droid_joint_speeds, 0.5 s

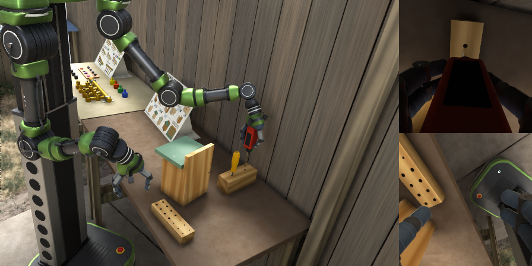R joints 7 -12 130 33 -86 145, 420 -180 1038, 1 13 -99, -79 -60 -9, 79, tips 0 -49 145, 12 48 147, -12 48 147. L joints 12 38 70 27 -77 138, 728 315 1068, 0 0 -100, 86 -50 0, 35, tips 0 25 144, 12 -27 146, -12 -26 146. Torso joints 758. Base. Camera 889 -960 1781, -27 84 -48, 93 36 11

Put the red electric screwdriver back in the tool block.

[0.00, 0.00, 0.00, 0.00, 0.00, 0.00, 0.37, 0.000, 0.000, 0.000, 0.000, 0.000, 0.000, 0.000, 0.000, 0.000, 0.00, -0.02, -0.11, 0.02, 0.11, -0.06, 0.84, 0.000, 0.000, 0.000, 0.000, 0.000, 0.000, 0.000, 0.000, 0.000, 0.000, 0.000, 0.000, 0.000]
